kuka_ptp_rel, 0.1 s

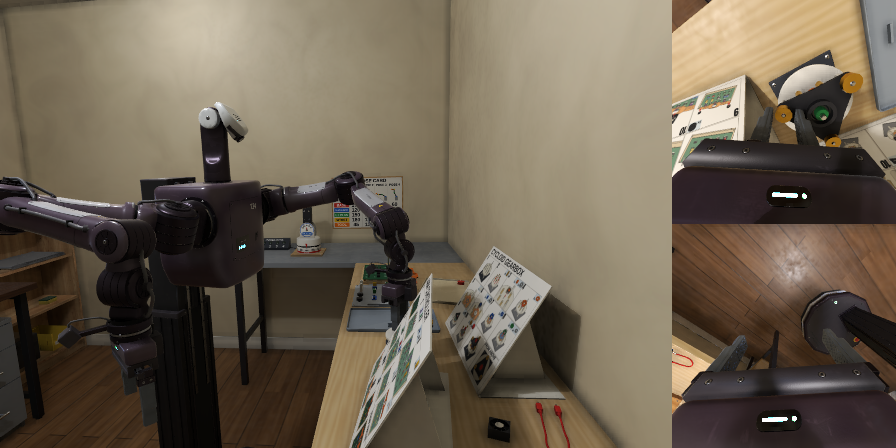R joints 71 137 -78 138 -78 8 -143, 162 -466 145, 0 0 -100, -84 55 0, 110. L joints 102 13 -114 76 -72 16 131, 546 60 103, 0 0 -100, 38 92 0, 31. Torso joints 690. Base. Camera 682 -984 545, -28 95 -15, 96 28 -3

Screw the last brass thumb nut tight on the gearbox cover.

R: PTP_REL {A1 0.00, A2 -0.01, A3 0.05, A4 0.03, A5 -0.03, A6 0.01, A7 0.05}
L: PTP_REL {A1 -0.71, A2 0.52, A3 1.25, A4 -0.11, A5 -0.85, A6 -0.78, A7 5.11}
L: GRIP(0.0)
